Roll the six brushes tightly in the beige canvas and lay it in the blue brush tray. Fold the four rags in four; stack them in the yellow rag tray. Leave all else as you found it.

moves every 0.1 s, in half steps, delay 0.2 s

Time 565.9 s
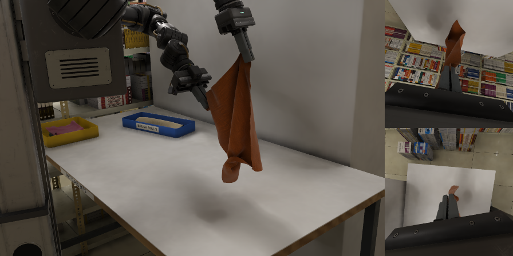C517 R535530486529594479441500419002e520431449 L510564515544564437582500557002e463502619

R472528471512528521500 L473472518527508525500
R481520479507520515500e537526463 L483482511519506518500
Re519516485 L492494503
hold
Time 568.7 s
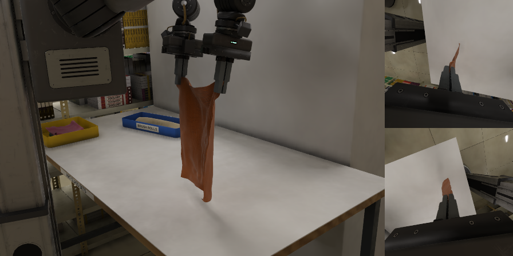C517 R513545467480597487415476453002e541449421 L488548518484597483588522542002e487450584

R453506478493500513500 L450500481492502516500
R451504480493500513500 L451502482491500515500
R452504477493500513500 L451504480493500513500
R456504473494500512500e504510499 L454502477494500512500e509514495
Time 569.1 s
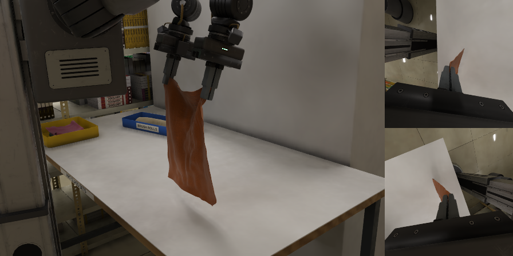C517 R505547461470594485416467457002e543453418 L479547513469594486585534540002e491451578

R464502477496500511500 L463502478495500509500
R472502484496500508500 L473502485496500508500
R481502492 L481502492
R488502497498500504500 L488502497498500504500
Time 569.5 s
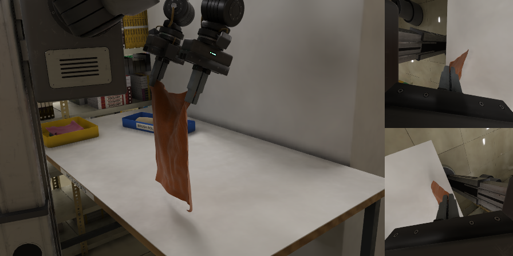C517 R496548456463591481419458458002e545455418 L471548509462591482582542539002e493454578

R489502496498500504500 L489502496
R487504493 L487504493498500504500
R485504491498500504500 L485504491
R485502491 L485504491498500504500
